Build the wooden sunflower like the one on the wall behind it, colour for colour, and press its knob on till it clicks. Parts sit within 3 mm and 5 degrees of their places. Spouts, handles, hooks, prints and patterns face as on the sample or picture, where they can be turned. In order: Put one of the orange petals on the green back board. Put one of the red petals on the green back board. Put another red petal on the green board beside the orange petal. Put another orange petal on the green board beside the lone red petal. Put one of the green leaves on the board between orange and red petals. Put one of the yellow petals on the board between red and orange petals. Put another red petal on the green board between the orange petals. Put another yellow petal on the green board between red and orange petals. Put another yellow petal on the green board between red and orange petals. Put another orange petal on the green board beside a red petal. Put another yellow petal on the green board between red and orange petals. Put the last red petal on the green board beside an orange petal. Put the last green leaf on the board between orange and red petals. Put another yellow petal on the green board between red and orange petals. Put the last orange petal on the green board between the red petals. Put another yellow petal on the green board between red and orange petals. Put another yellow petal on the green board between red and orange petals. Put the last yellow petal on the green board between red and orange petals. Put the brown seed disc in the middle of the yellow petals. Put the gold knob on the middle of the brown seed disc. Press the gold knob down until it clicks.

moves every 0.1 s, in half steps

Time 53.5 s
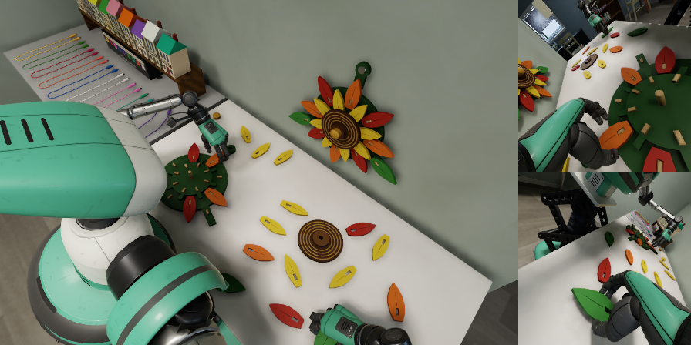C552 R541703284500600501421500561045t515515624i524575625m506575625r490540563l479540557e508621220 L457700429501600499424502565052t515487625i524420625m506420625r490459560l479461555e361659419

R475440524500484500500r500500497 L518464508t500499500r500503504
R457450542498476501500t501512499r500500497l500500498 L533476513500502500500r500502503l500500502
R441468561498472501500r500500497l500500498 L552488518i499500500m501500500r500501503
R428482575501472502500 L564496522l500500502
R419492583501470502500m500494499r500501497l500501498 L568500525
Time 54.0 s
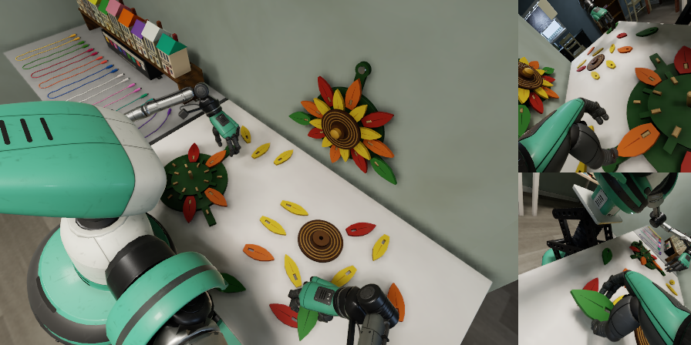C552 R527693298500600500409500542045t515515624i524574625m506575625r490540559l479540553e510622222 L468695433501600499425502566052t515487625i523420625m507420625r490461564l478461558e373662422

R416498582500470500500 L568500525502502499500r500499501l500500502
R416500582500472500500 L568498525r500499501
R416500582501472502500r499501499l500501499 L568498525r500499501
R416500582501472502500 L569500526503500501500r500500501
R417500584503472501500 L568502525
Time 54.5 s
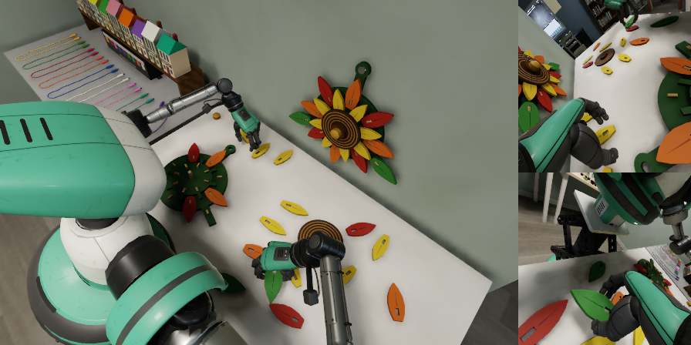C552 R505693319500600499401500517045t515515624i524574625m506575625r490542557l478542552e524636235 L486695439501600499425501567051t515487625i523420625m507420625r490460566l478461559e394662423

R417498584503472501500r500501499l500500499e551570598 L563504523
R416498582501472502500e545566615 L554508521502502499500
R416498582500470500500e535562630 L542510517
R414500583500470500500e522556636 L529510513
R414498583503472501500 L514506508
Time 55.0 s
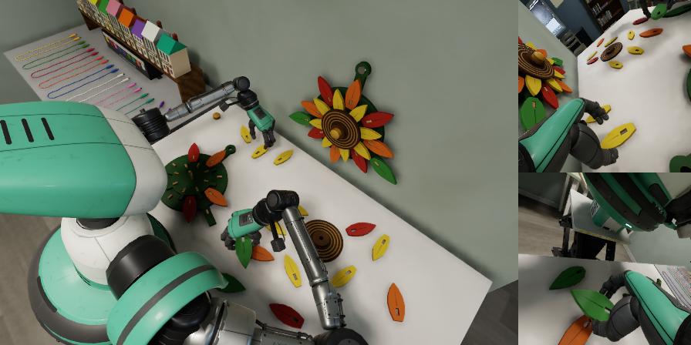C552 R484693341500600499400500490045t515515624i524574625m506575625r490542556l478542551e534653266 L498698443501600499426501567051t515487625i523420625m507420625r490460566l478461559e411658420

R413500581503472501500 L504504502502500499500
R415502580501472502500 L500500500
R417504579500470500500
R422512576503470501500e461512626
R430522567503472501500
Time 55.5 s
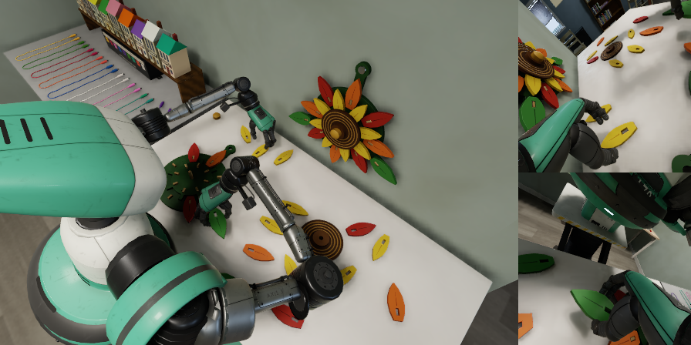C552 R463695362500600499406500465045t515515624i524574625m506575625r490542556l478542551e528661302 L498698443501600500426501568051t515487625i523420625m507420625r490460566l478461559e411657420

R448524549503476501500
R464520533501478502500
R482512517501486502500
R492504507
R498500501
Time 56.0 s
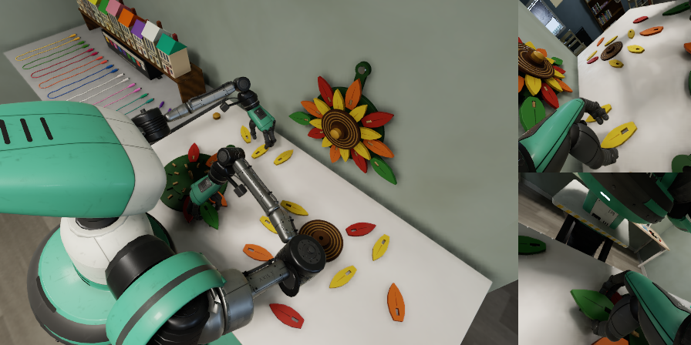C552 R456699368500600499412499453045t515515624i524574625m506575625r490542556l478542551e521662315 L498698443501600500426501568051t515487625i523420625m507420625r490460566l478461559e411657420

hold
hold
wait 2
R500504500500504500500 L501504497t500498500m500501500
R500508500500506500500 L501510497t501494500i500503500m500503500r500500499l501500499
R500514500500508500500 L502520496t500498500i500502500r500499500l501500500
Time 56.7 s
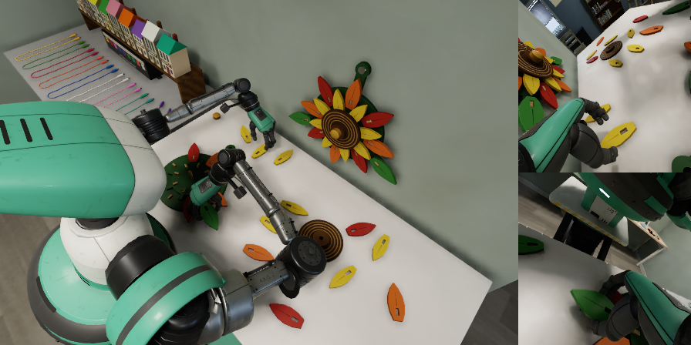C552 R456700368500600500410499456045t515515624i524574625m506575625r490542556l478542551e521663314 L498699443501600500426501567047t515483625i523421625m507422625r490460566l479461559e411658420

R500516500500506500500 L502528496498502501500t500497500
R499516498500504500500 L501534497t500501500i500501500r500500501
R500512500 L499532498
R500510500 L499528498t500501500
R500510500 L499522498
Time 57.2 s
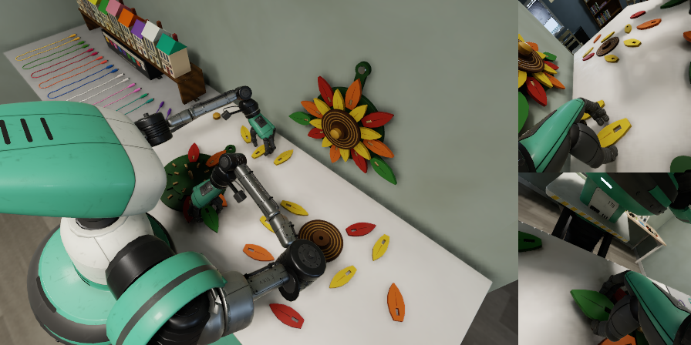C552 R456704368499600499409499458045t515515624i524574625m506575625r490542556l478542551e521664313 L499707442501600499427501568046t515484625i523423625m507423625r490460566l479461559e413660418

R499508498 L500514500
L500508500
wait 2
Lt500499500
hold
Lm499499500
Lt499499500
Rt501509499i499495499m500495499r500501500 Lt500497500i500503500m500503500
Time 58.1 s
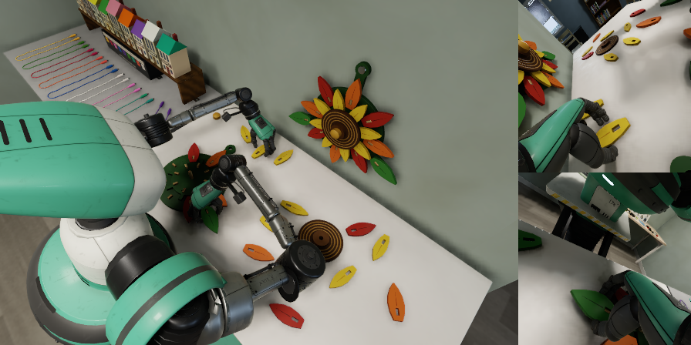C552 R456705368500600500409499458045t515515624i524574625m506574625r490542556l478542551e521665313 L499708442501600499427501568046t515484624i523423625m506423625r490460566l479461559e413661418

R500502500t500503500i500498500m500498500r500501500 Lt500491500i500508500m500509500
R500506500t500499500i500501500m500501500r500499500 L500508500t500488500i500512500m500512500
Rt500499500i500502500r500499500 Lt500487500i500511500m500510500
R501500502t500499500i500502500m500502500 Lt500487500i500506500
R501494502t500498500i500503500m500503500 Lt500496499i500501499m500501499
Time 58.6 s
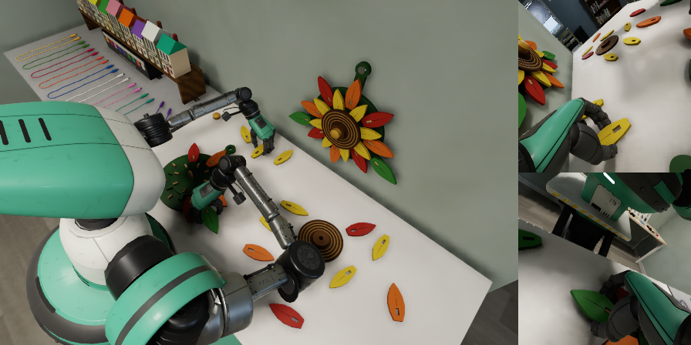C552 R456705368500600500409499458049t515512625i524576625m506576625r490542556l478542551e521665313 L499708443500600499427501568032t515481626i524433626m506434626r490460566l479461559e413661418

R501488502t500495500i500507500m500507500r500500501l500499501 L499508498t500491497i500503498m500503498r500500498l500500499
R501484502t500496500m500507500r500498503 L499498498t501486496i499505498m500505497r500500497l500500497
R501480502t500499500r500499506l501498505 L500482500m500505498e491492508
R503466501500504500500r500499504l501499504 L500458500499498498500r500500497l501500497e488484512
R508454498500510500500r500500503 L495442499499496498500r500500497
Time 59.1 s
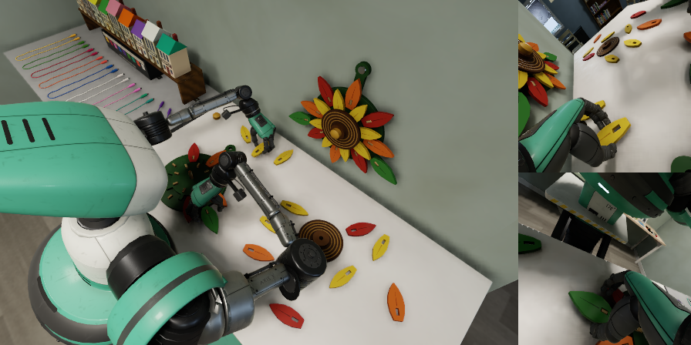C552 R457701368499600499409499459059t515509625i524583625m507584625r490540561l478540555e522664313 L499705443500600499426501568031t515479624i523433625m506433625r490460563l479461556e412659419

R528454497500522500500r500500502l501499503 L482442492499492498500l501499498
R554470496500534500500r500500502e534482452 L466458485500490500500i500506499r500500497l500500498
R580482494500540500500r500500502l500499503e539482433 L449474481500488500500
R598492493500540500500r500500502e537486422 L438486478498486501500r500500497l500500498
R605498493500540500500r500500502e530488422 L432496475498486501500
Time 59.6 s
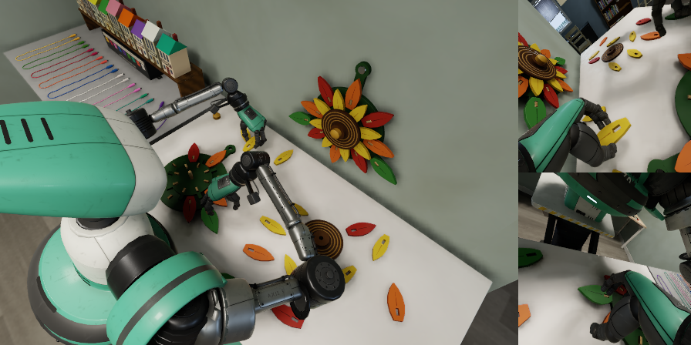C552 R472693367499600500401499486059t515510625i524583625m507584625r490540564l479538559e530659300 L489695439501600500420501560031t515479624i524433625m506433625r491460559l479461553e396661423

R607500492500540500500r500500502l500501501 L432500475498488501500
R607500492499540498500 L432498475498488501500r499499499l500499499
R607500492499540498500 L432498475498486501500
R608500494500540500500 L432500475498486501500
R608500494500540500500 L433500477500488500500r500499499l500499499
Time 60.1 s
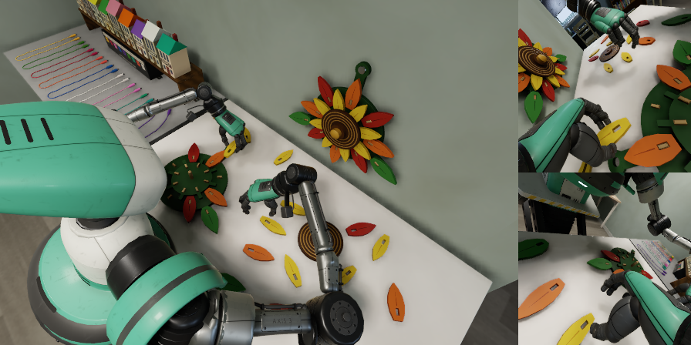C552 R500693365499600500403499523059t515510625i524583625m507584625r490540566l478539559e534656282 L471695433501600500413501550031t515479624i524433625m506433625r490459557l479459552e373661422

R607500492499540498500 L433500477500488500500
R607500492499540498500e504480460 L431500478498488501500
R607500492500540500500 L431500478498486501500r500498499
R606498495502540499500 L431502478499486498500
R605500493501540497500 L436510478500486500500
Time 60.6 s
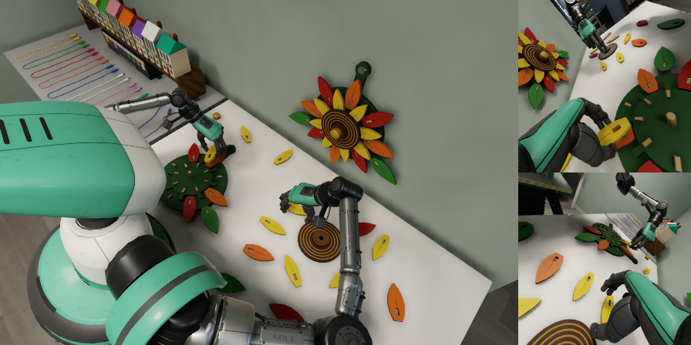C552 R529693364499600501417498556059t515510625i524583625m507584625r490540566l478539560e535653272 L453695428501600500408501539031t515479624i524433625m506433625r490457556l478459551e351651417

R607500492499540498500 L443514483498488501500
R608500494500540500500 L457516486498488501500
R608500494499540498500 L472514491500490500500
R608502494499540498500 L485510495500494500500
R605504493501540497500
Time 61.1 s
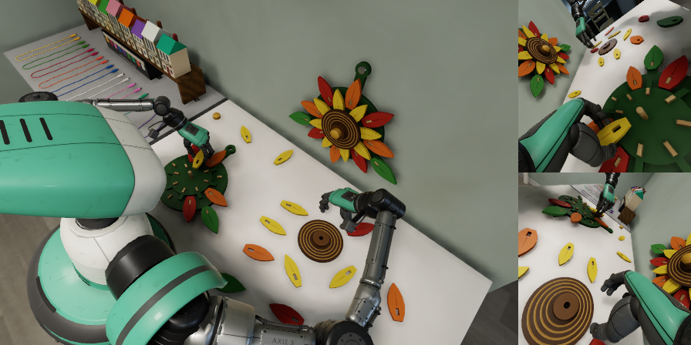C552 R557693362499600501443499582059t515510625i524583625m507584625r490540566l478539560e535651270 L443699424501600500405501531031t515479624i524433625m506433625r490457556l478459551e340638413

R596512494501540497500e504492507 L498502501
R586520496499538498500
R565520496500534500500
R543518498500530500500 Lt502488498i499506498
R522512498501518497500
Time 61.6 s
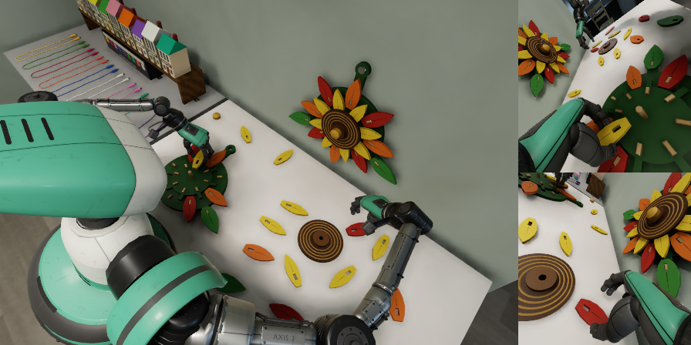C552 R577697360498600501472499596059t515510625i524583625m507584625r490540566l478539560e536651272 L443699424501600500405501530031t516479624i524433625m506433625r490457556l478459551e340638413

R509506499501508497500
hold
hold
hold
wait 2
R500506500 L502500499500504500500
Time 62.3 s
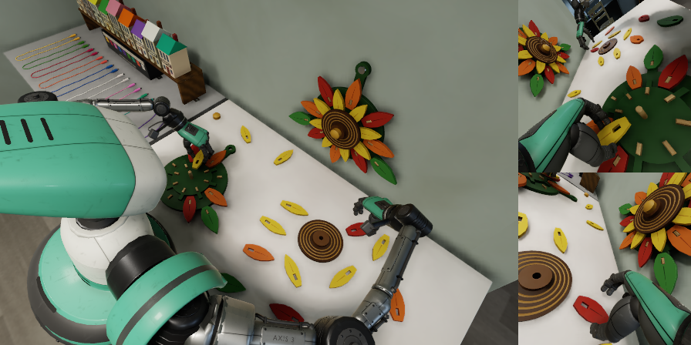C552 R578698360500600501476499597059t515510625i524583625m507584625r490540566l478539560e536651272 L443699424501600500405501530031t516479624i524433625m506433625r490457556l478459551e340638413

R500512500t501505500i500497500m500497500r500500499l501500499 L502502499501506502500
R498520501t500502500i500498500m500498500r499500500l501500500 L503504501503508501500
R500526500t500502500 L503506501503508501500
R500532500t500506500i500496500m500496500r500500499l500500499 L500508500
R500534500t500502500i500499500m500499500r501500500l500499500 L500508500
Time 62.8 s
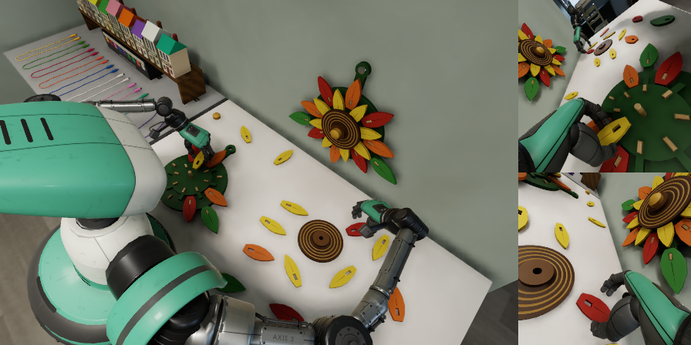C552 R578703361500600501476499597052t515513625i524580625m506581625r490540566l479539559e535653272 L443700425500600501407500536031t516479624i524433625m506433625r490457556l478459551e341641413

R500528500t500499500 L500508500
R499522498r500500501l500500501 L500508500
R499514498t500498500i500501500 L499506498
R500508500
hold
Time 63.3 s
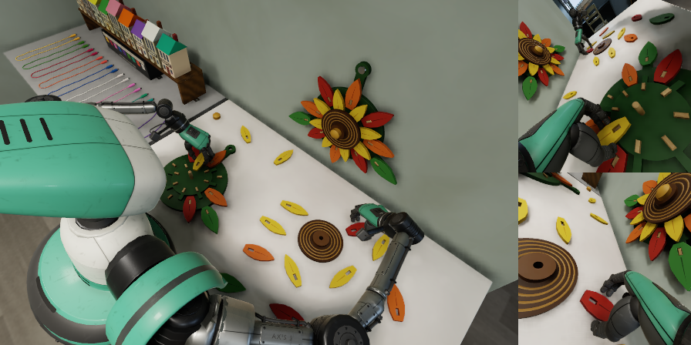C552 R578708361500600501476499597052t515513624i524580625m506580625r490540566l479539560e535655273 L443702424501600501407500536031t516479624i524433625m506433625r490457556l478459551e341641413

hold
hold
Rt500506500i500494500m500495500 L500504500t500494499i499503499m500503499
R499510498t500511500i500489500m500489500 L500506500t500499500i500500501m500501500
Rt500512500i500488500m500488500 Lt500501500i500499500m500499500
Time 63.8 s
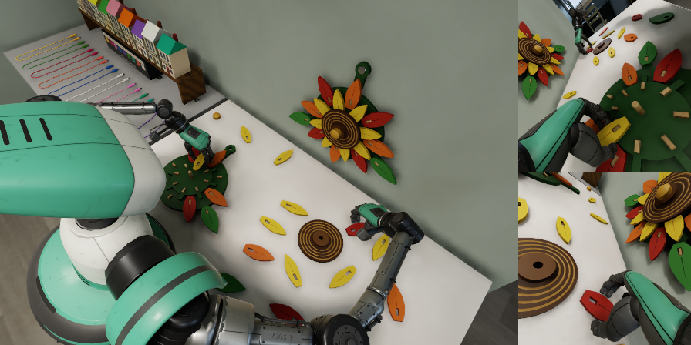C552 R578708360500600501476499597046t515514625i524575625m507576625r490540566l479539560e535655273 L443703424501600501407500536032t516480624i524432625m506433625r490457556l478459551e342641413

Rt500512500i500495500m500495500 Lt500502500i500499500m500498500
Rt500501500i500498500 L503494501t500502500i500498500m500498500
R499508503t501506499i499498499m500498499r500500499l500500499 L503488501t500503500i500497500m500497500
R499498503t501510498i499496499m500496499r500500497l500500497 L503486501t500504500i500493500m500493500r500501504l500500502
R500482500t501514498i499495499m500495499l501500497 L501484502t499501500l500501503
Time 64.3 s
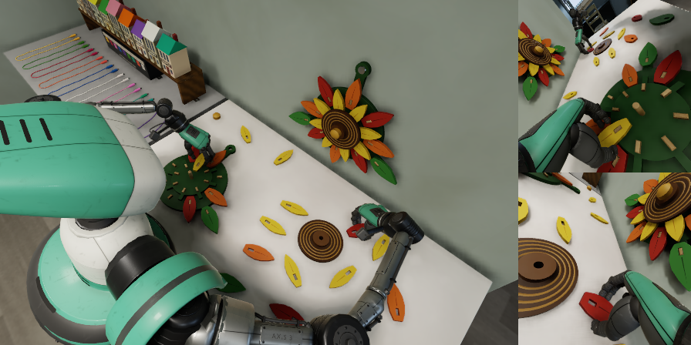C552 R578708360500600501476499597039t515516625i523570625m507570625r490540565l478539559e535655273 L443701424500600501407500536041t516484625i524428625m506428625r490457557l478459551e341641413

R498458501t501513498r500500497 L503474501m500495500r500502507l501502506
R490438503500502500500t501513498i500493499m499493498r500500497l501501497 L507464500501502497500
R472438512r500500497e505474485 L522468501501508497500r500499503l500500503
R452448521500504500500r500500497 L541480503502512499500r500500502l500500502
R431468532r500500497l500500498 L562492507500512500500l500500502e564574525
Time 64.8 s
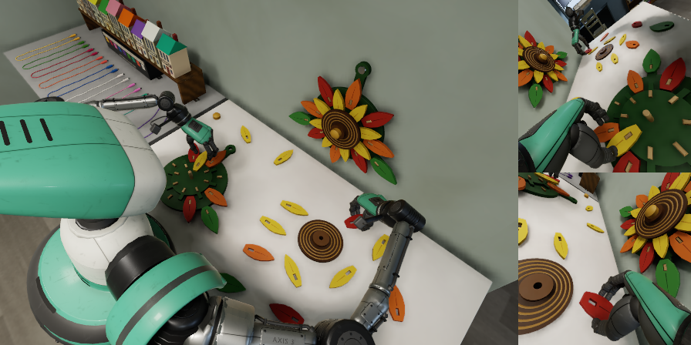C552 R573695363500600501477499597038t515517624i524570626m506570625r490540560l479540554e536650270 L448694425502600502408501540045t515483624i524424625m506423625r490458564l478460558e345646415

R413484538501504502500 L575498509500512500500r500501502
R405494540500504500500t500513498r500501497l500501498 L582500509502514499500
R402498539500504500500 L582500509502514499500
R402498542501504502500 L582498509503512498500
R402500542501504502500r499501499l500501499 L582500509503512498500
